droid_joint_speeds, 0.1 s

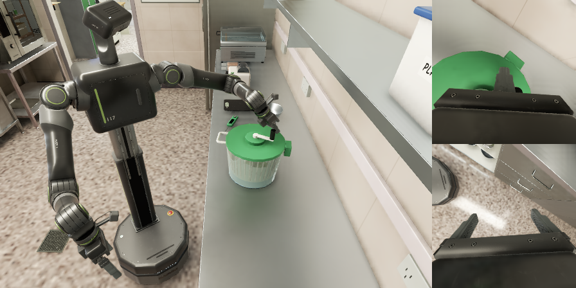R joints 39 18 81 31 -105 100, 636 -240 1099, 21 23 -95, 98 1 22, 110. L joints 6 70 108 37 -94 -84, 458 603 1178, 26 52 -81, 96 -19 19, 0. Torso joints 915. Camera 1174 -194 1888, -67 42 -61, 54 84 0

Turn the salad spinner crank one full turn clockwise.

[-0.01, 0.00, 0.02, 0.00, -0.01, 0.01, 0.00, 0.34, -0.47, 0.15, -0.27, -0.26, -0.06, 1.00, 0.000]
